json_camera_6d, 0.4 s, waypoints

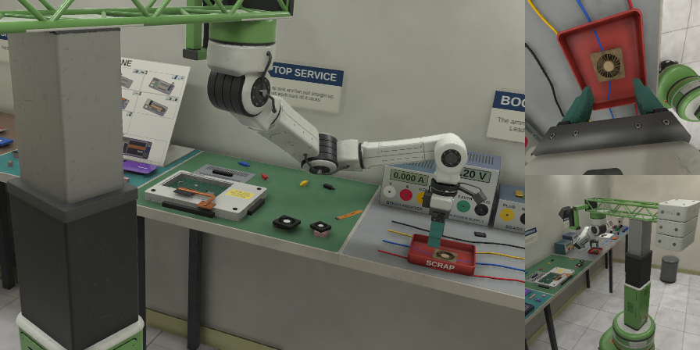R 447 158 1472, -5 94 35, -39 30 -87, 71. Base. Camera 696, 6 -93 -35
{"arm": {"position": [0.447, 0.158, 1.472], "rotation": [0.919, 0.182, -0.349, -0.390, 0.303, -0.870], "gripper": 0.071}, "base": [0.000, 0.000, 0.000]}

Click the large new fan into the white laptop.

{"arm": {"position": [0.301, 0.128, 1.515], "rotation": [0.899, 0.206, -0.386, -0.432, 0.287, -0.855], "gripper": 0.071}, "base": [0.000, 0.000, 0.000]}
